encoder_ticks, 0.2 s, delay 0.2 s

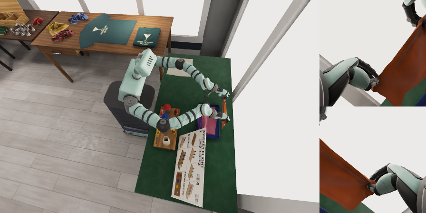R joints 112 56 -83 72 57 -57 86, 824 -211 156, 49 -5 -87, 86 -9 49, 0, tips 13 38 102, 18 48 105, 4 46 104. L joints 114 25 -72 49 54 -58 77, 825 -19 156, 49 -5 -87, -87 10 -49, 0, tips 13 -34 102, 18 -46 104, 4 -47 104. Torso joints 89. Base. Camera 510 -693 1129, -15 46 -87, 98 20 -6
3324,2690,1102,2864,2693,1397,3027,0,13,38,102,18,48,105,4,46,104,3347,2334,1226,2607,2662,1384,2920,0,13,-34,102,18,-46,104,4,-47,104,89,0,0,2048

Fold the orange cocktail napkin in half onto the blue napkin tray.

3309,2716,1084,2842,2633,1483,3015,0,14,47,98,17,39,101,4,43,103,3364,2234,1215,2457,2608,1457,2912,0,14,-43,99,17,-39,102,4,-44,103,90,0,0,2048
